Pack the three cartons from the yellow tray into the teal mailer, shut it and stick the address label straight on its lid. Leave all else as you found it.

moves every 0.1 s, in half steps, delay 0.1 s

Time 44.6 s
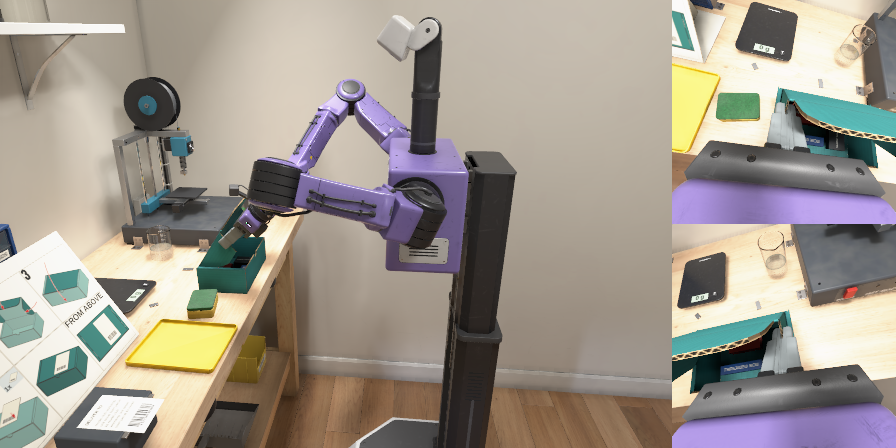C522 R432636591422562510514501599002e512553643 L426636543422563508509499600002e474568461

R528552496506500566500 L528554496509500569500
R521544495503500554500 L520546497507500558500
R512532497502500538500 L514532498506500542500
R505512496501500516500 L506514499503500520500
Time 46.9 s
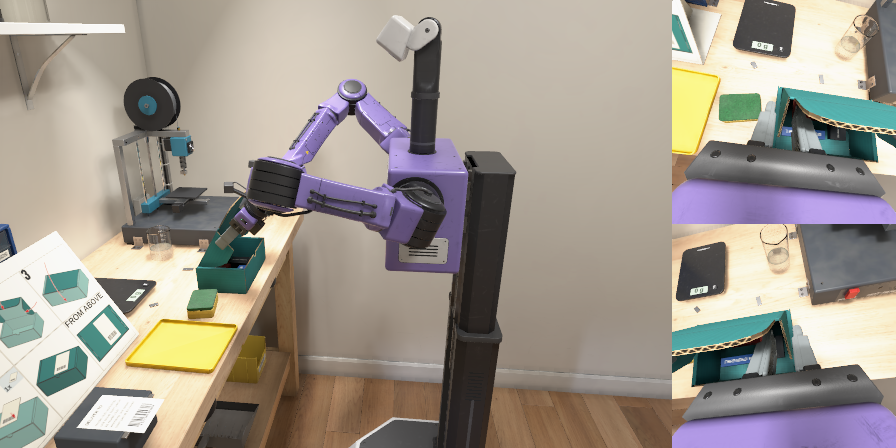C522 R430634591430571507510500600026e514553644 L424634543430571509513501599026e474568460

hold
R511488498 L508492499
R524474498501500498500 L520480497
R546448491500500497500 L536462494
R562428486501500496500 L548450488
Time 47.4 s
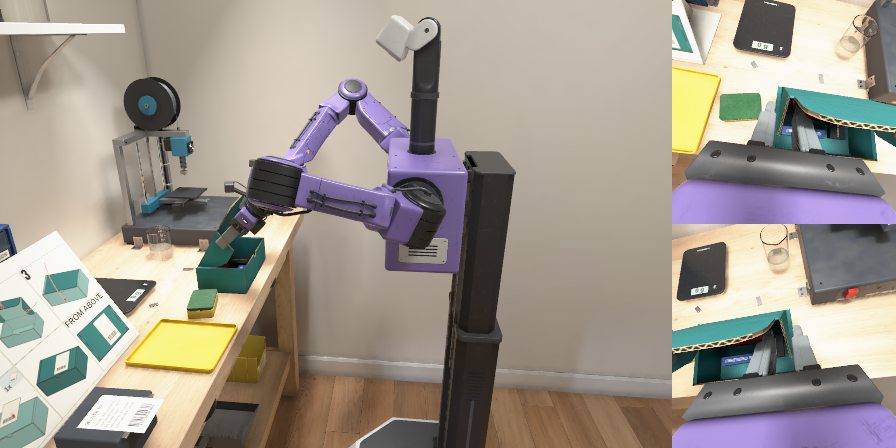C522 R431633591430571507510499600026e515552645 L425633543430571509513501599026e475567459

R567416480499500494500 L538458466505504496500
R559416474500500493500 L517474440509508491500
R540422465499500492500 L482496423516516485500
R522430457500500493474 L457510419520522480500
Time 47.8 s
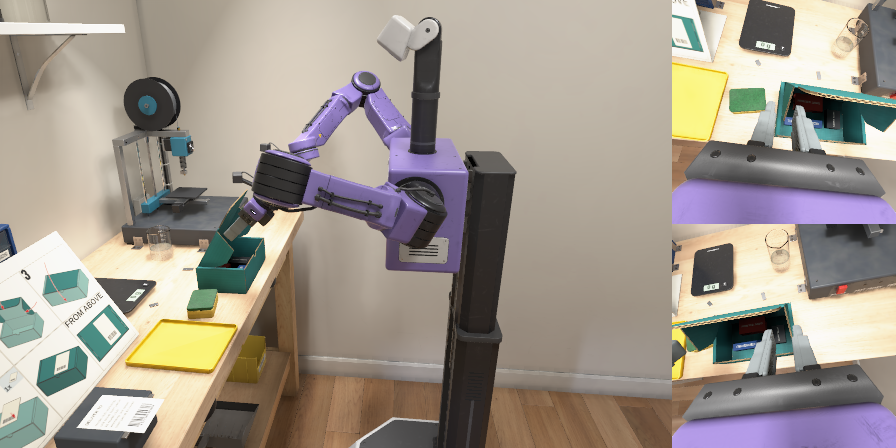C522 R442620589432573507510500600026e524546647 L432626538431572512515499599026e478564451

R505440449500502493500 L435522433526526474500
R496448445500502493500 L425526453530530472540
R486458438498500493500 L417528479533532472540
R478466432498500493500 L414530499534534470540
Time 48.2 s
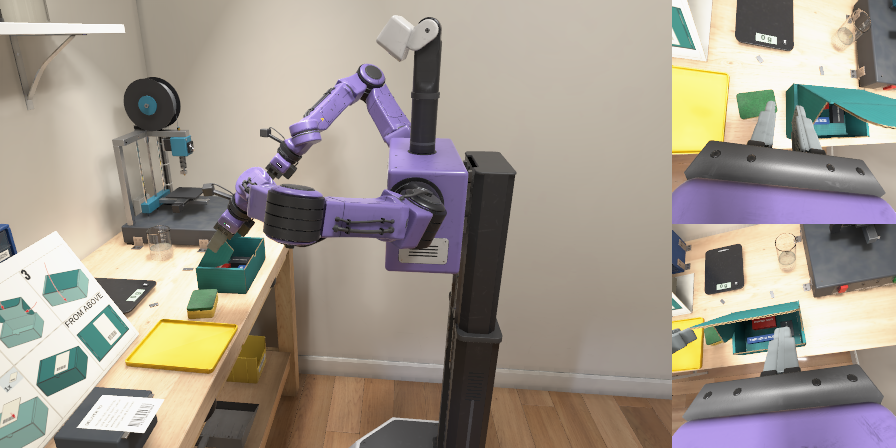C522 R444608580435575508510499599000e526541642 L423628527445578531528482594027e485574433

R469478420498500493500 L415534522535536469518
R464486414499500494500 L421536544538536468500
R466498411499500494500 L432538569539538467500
R470502419 L448540591540540465500
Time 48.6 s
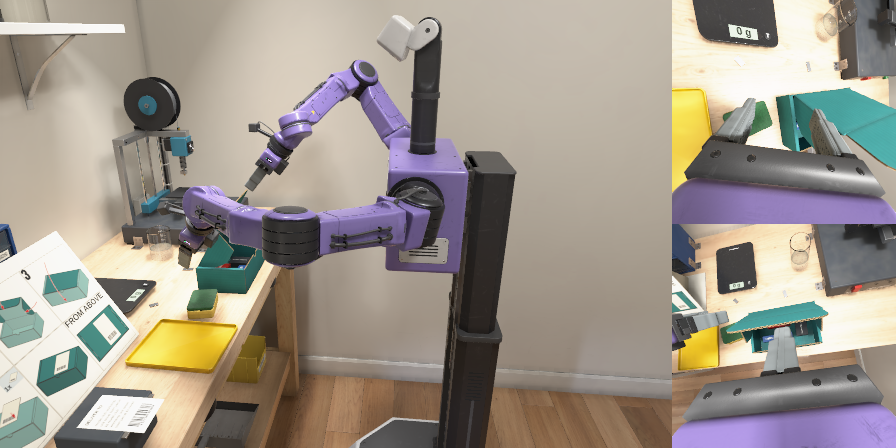C522 R440604568438578507511500599000e518538631 L409634528468577555540458581076e481584436

R481504444 L472540616542542464500
R491502471498500499500 L494538630543540465500
R498500493 L512528615536532472500
L518518587524522481500
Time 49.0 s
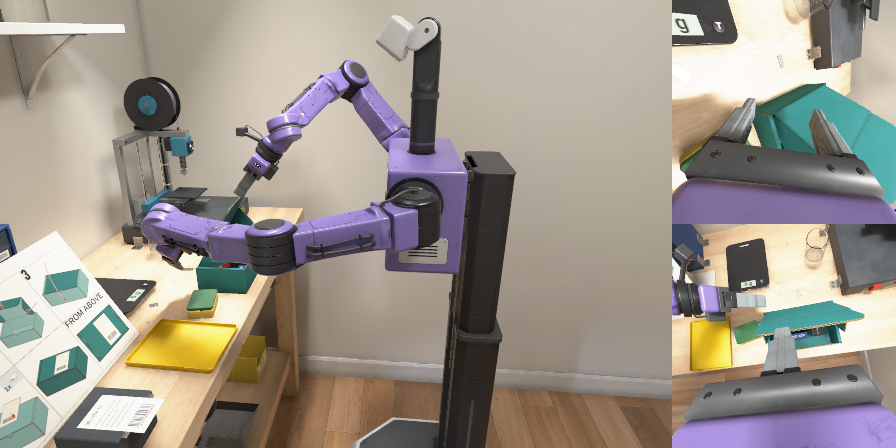C522 R435604556440579507511499599000e512537621 L401641545499565576545433558076e471597457

L515508548513512489500
L509502521
hold
L502500501
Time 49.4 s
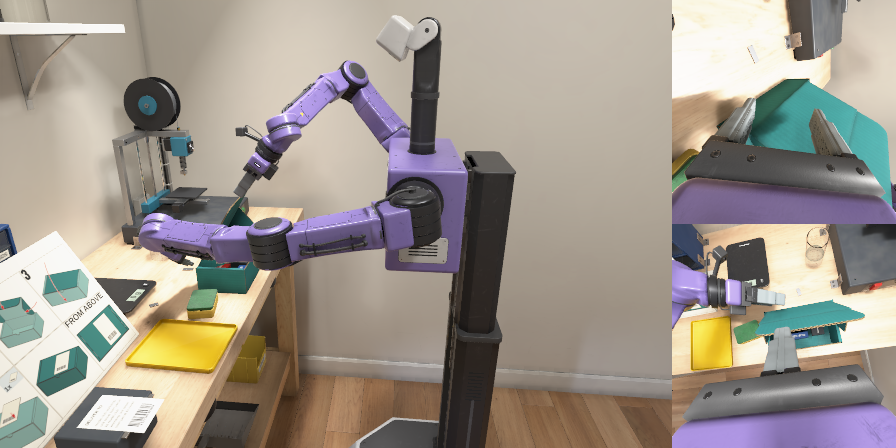C522 R436604557440580507511500599000e511538621 L404643556513556582544423546076e469602470

hold
hold
R500500500
hold
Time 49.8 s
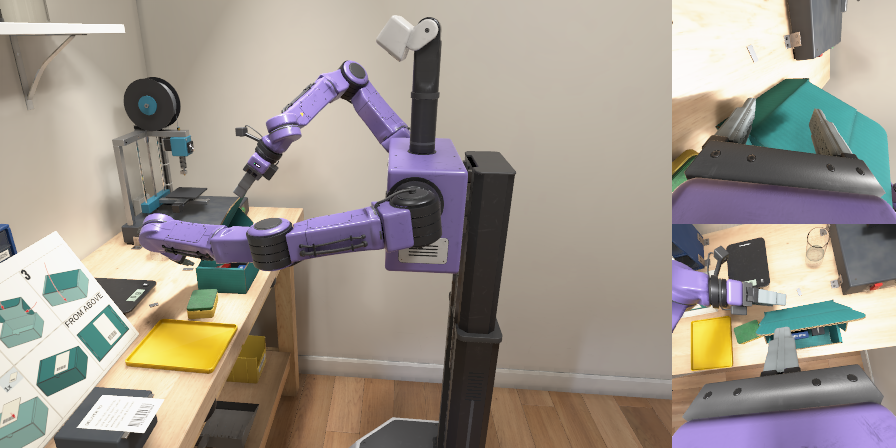C522 R435604557440580507511500599000e511538621 L404643556513556582544423546076e469602470

R498504499 L504502501
R494510501 L510506503
R488518503 L518510506500500497500
R485522504 L521510505
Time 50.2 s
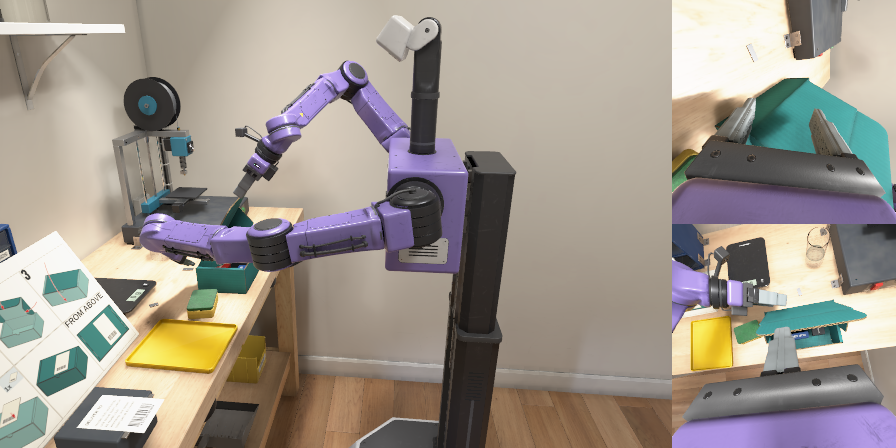C522 R435605556440580507511500599000e511538621 L404644556513556582544423546076e470602470

R482524504500500503500 L518508506
R486522502 L512506504
R492514501
R502510501e501496496
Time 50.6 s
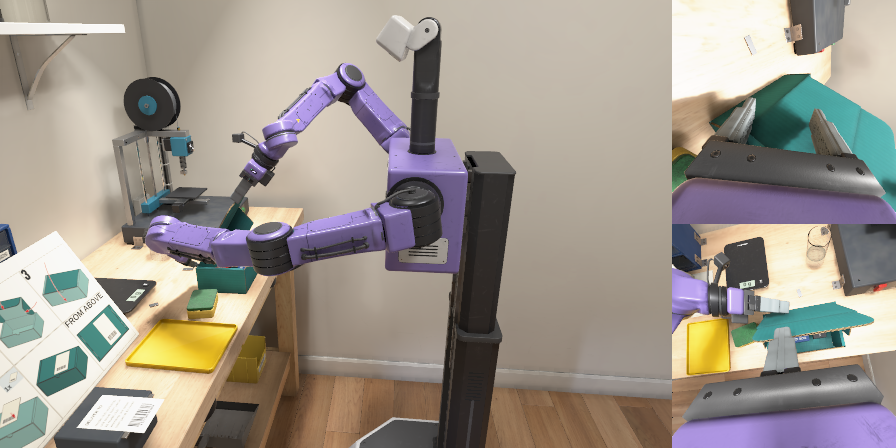C522 R432609557439579507511500599000e509540621 L407645557514556582543422546076e470603467

R513516499
R524528498
R532540496
R534550498
